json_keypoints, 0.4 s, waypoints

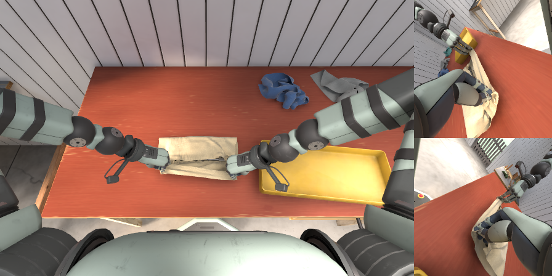R 309 -87 906, 0 0 -100, 0 100 0, 0, tips 12 43 102, 19 42 106, 4 36 104, -11 38 102. L 333 146 901, 0 0 -100, -3 100 0, 0, tips 12 -35 104, 18 -41 105, 3 -39 106, -11 -38 102. Base. Head 0 62. Camera 119 0 1516, 47 0 -88, 0 -100 0
{"right": {"points": [308.9, -87.7, 1026.0, 308.7, -97.3, 906.0, 308.7, -77.3, 906.1], "thumb": [11.8, 42.7, 102.0], "index": [19.3, 42.2, 105.6], "middle": [3.7, 35.6, 104.0], "ring": [-10.9, 38.4, 102.3]}, "left": {"points": [332.2, 146.2, 1021.2, 332.5, 156.4, 901.2, 333.0, 136.4, 901.2], "thumb": [11.8, -34.9, 104.5], "index": [18.4, -41.4, 105.3], "middle": [3.1, -39.2, 105.7], "ring": [-10.5, -38.1, 101.7]}, "base": [0.0, 0.0, 0.000], "head": [0.001, 1.082]}

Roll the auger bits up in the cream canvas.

{"right": {"points": [318.1, -87.1, 1051.0, 318.8, -97.6, 931.1, 318.7, -76.9, 931.0], "thumb": [18.8, 73.3, 79.6], "index": [13.8, 16.6, 90.8], "middle": [4.6, 26.6, 98.0], "ring": [-10.8, 38.5, 102.3]}, "left": {"points": [337.0, 146.5, 1041.2, 337.5, 156.5, 921.2, 338.0, 136.3, 921.2], "thumb": [19.1, -74.0, 77.7], "index": [14.3, -16.3, 90.0], "middle": [5.1, -26.4, 97.9], "ring": [-10.5, -38.9, 101.7]}, "base": [-0.4, 0.0, 0.000], "head": [0.004, 1.080]}
